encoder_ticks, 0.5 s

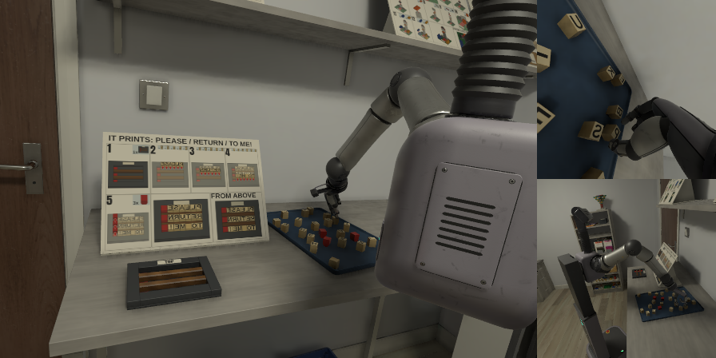R joints 150 50 -29 98 -117 -34 94, 359 -573 42, -27 -21 -94, 60 -80 0, 17, tips 12 18 104, 13 60 106, 5 37 62, -8 34 55. Torso joints 820. Base. Camera 74 439 379, 46 -86 -23, -86 -49 10
3750,2622,1719,3164,719,1659,3121,17,12,18,104,13,60,106,5,37,62,-8,34,55,820,0,0,2048

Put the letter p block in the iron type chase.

3731,2643,1727,3154,687,1660,3139,18,12,18,104,12,61,105,5,37,62,-8,34,55,820,0,0,2048
